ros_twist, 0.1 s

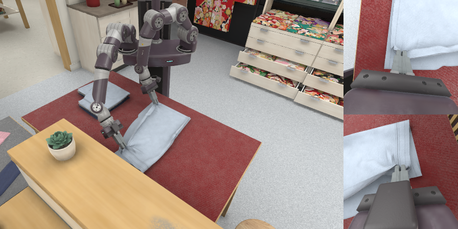R 658 -222 38, 50 50 -71, 70 -71 -1, 4. L 315 -33 39, 35 35 -87, 70 -71 -1, 3. Base. Camera 1442 -133 907, -75 14 -65, 14 99 5

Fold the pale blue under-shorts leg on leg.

right_twist: {linear: {x: -0.002, y: -0.012, z: -0.005}, angular: {x: 0.05, y: -0.06, z: 0.02}}
right_gripper: {position: 0.006}
left_twist: {linear: {x: -0.015, y: -0.002, z: -0.009}, angular: {x: 0.16, y: -0.13, z: 0.00}}
left_gripper: {position: 0.005}
cmd_vel: {linear: {x: 0.000, y: 0.000}, angular: {z: 0.00}}
